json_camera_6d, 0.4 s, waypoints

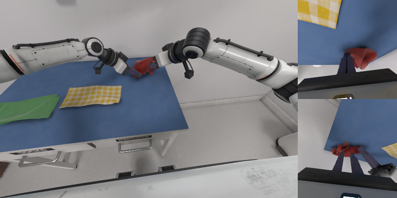R 31 -174 522, -39 -8 92, -85 41 -32, 25. L -58 -138 576, 57 20 80, -51 -67 53, 2. Base. Head -7 52. Camera 1148, 0 -62 -78
{"right": {"position": [0.031, -0.174, 0.522], "rotation": [0.353, 0.908, 0.224, -0.852, 0.411, -0.324], "gripper": 0.025}, "left": {"position": [-0.058, -0.138, 0.576], "rotation": [-0.642, 0.712, 0.285, -0.512, -0.674, 0.533], "gripper": 0.002}, "base": [0.000, 0.000, 0.000], "head": [-0.121, 0.900]}

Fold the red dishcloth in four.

{"right": {"position": [0.031, -0.174, 0.522], "rotation": [0.353, 0.908, 0.224, -0.852, 0.411, -0.324], "gripper": 0.025}, "left": {"position": [-0.072, -0.139, 0.566], "rotation": [-0.641, 0.714, 0.283, -0.512, -0.672, 0.536], "gripper": 0.004}, "base": [-0.001, 0.000, 0.000], "head": [-0.119, 0.901]}
